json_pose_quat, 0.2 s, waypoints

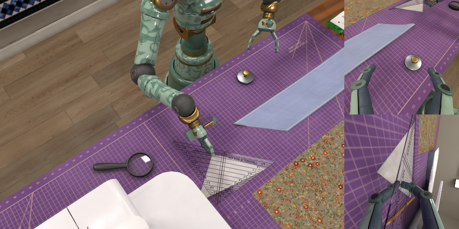R 512 -324 45, 80 0 -60, 60 0 80, 0, tips 0 -6 96, 0 3 94. L 337 34 113, 48 -52 -71, -73 -68 0, 80, tips 0 46 96, 0 -45 97. Camera 859 -655 1072, -44 26 -86, 58 81 -5
{"right": {"position": [0.512, -0.324, 0.045], "rotation": [0.316, 0.634, 0.632, 0.314], "gripper": 0.000, "thumb": [0.000, -0.006, 0.096], "index": [0.000, 0.003, 0.094]}, "left": {"position": [0.337, 0.034, 0.113], "rotation": [0.154, 0.847, -0.370, 0.350], "gripper": 0.080, "thumb": [0.000, 0.046, 0.096], "index": [0.000, -0.045, 0.097]}}

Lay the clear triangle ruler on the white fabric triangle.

{"right": {"position": [0.508, -0.324, 0.033], "rotation": [0.272, 0.654, 0.652, 0.272], "thumb": [0.000, -0.006, 0.095], "index": [0.000, 0.006, 0.095]}, "left": {"thumb": [0.000, 0.045, 0.096]}}
